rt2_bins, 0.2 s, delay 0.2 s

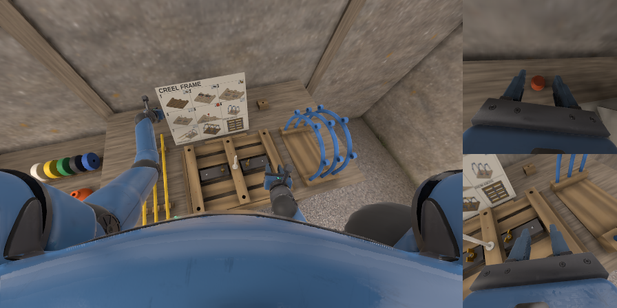R 355 -180 126, 81 -8 -58, -9 -100 1, 40. L 759 413 40, 82 -1 -58, -1 -100 0, 55. Base. Head 0 63. Camera 93 0 774, 45 0 -89, 0 -100 0

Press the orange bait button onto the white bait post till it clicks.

0 128 128 128 128 128 128 146 129 128 126 128 128 130 215 128 128 128 128 128
